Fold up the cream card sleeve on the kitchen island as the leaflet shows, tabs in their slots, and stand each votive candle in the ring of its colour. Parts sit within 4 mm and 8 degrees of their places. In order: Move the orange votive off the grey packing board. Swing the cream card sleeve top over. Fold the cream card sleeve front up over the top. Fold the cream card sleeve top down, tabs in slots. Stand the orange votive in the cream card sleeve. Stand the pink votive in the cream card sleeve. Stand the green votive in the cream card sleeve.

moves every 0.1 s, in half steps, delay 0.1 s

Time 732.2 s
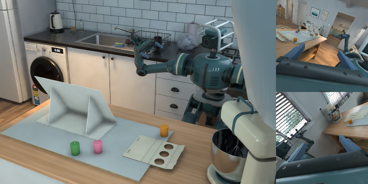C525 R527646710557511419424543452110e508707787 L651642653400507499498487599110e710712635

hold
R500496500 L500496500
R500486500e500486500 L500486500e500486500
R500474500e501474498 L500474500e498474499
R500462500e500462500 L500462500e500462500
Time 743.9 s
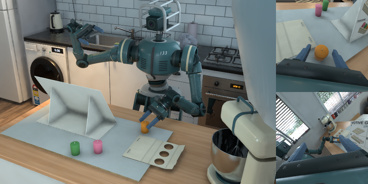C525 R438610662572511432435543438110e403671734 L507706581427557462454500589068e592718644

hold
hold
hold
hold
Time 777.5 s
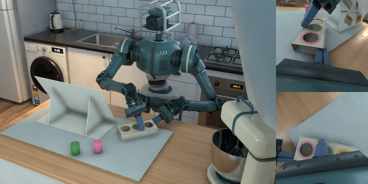C525 R505706569534586462426499432000e449675653 L515714594414541469467501594002e620713653

L501508498
L501508498
L501508498
L501510498
hold
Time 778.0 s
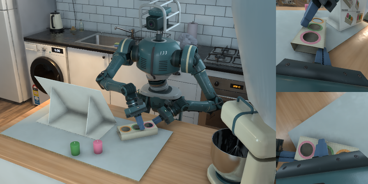C525 R505707569534586462426499432000e449675653 L515715594414541469467502594002e620713654

hold
L501506498
L500502500500500500512
L500500500
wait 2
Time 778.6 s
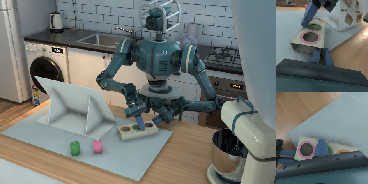C525 R505707569534586462426499432000e449675653 L515714594414541469467502594014e620713654

R500522500 L503500499500500500504
R500512500502500501500 L518496504
R500500500500502500500 L533492510
R498482499 L540476512
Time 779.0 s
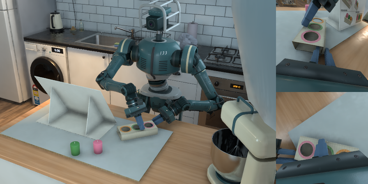C525 R505707569534586462426499432000e449675653 L516714595414541469467502594018e622712655

R499464502498500499500 L546464513502500501507
R495446519493502495500 L566462507503490499500
R488442540490508492500e453510525 L584470496504480499507
R479452563484512486500 L598480489504474501500
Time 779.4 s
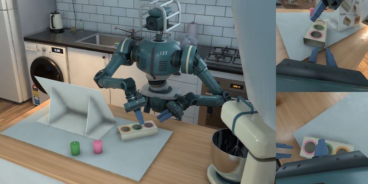C525 R504698572535584458425498434000e445673654 L530707597416542465462501592029e633706658

R475466580479514482500 L604488482504472501508e552464568
R471470592475516480500 L607492479505470498500
R471470592477518481500 L608492473506468496507
R475474582479516482500 L607492469506470496500
